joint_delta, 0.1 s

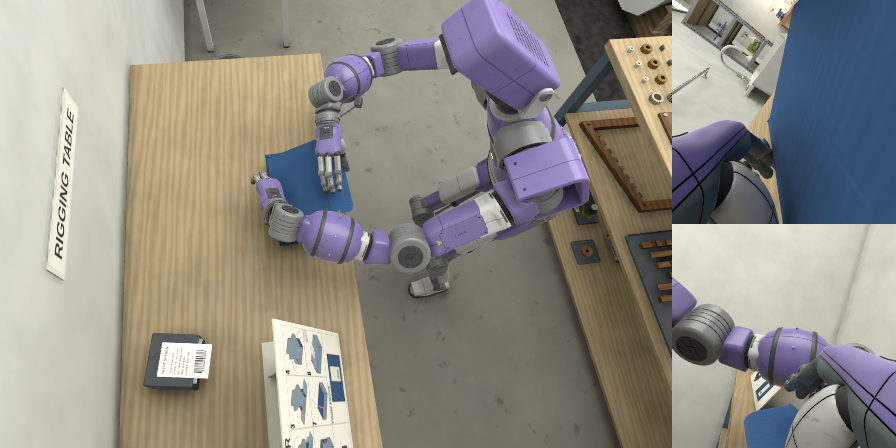R joints 66 36 -39 104 107 -55 -32, 462 13 1003, -14 64 -75, 33 75 58, 96, tips 24 -15 122, 21 105 124, 4 106 125, -12 107 121. L joints 87 13 -42 52 84 -66 -79, 660 6 910, 30 -21 -93, 2 98 -21, 94, tips 14 8 124, 20 -101 125, 4 -101 125, -13 -102 121. Torso joints 424. Base. Camera 645 591 2108, -12 -38 -92, -98 17 6

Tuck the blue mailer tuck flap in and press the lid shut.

R485493509475495530505499t487504501i500501500m500500500r500500500 L498501499505500499500501t501500500i502499500m500501501r500500500 B500500500
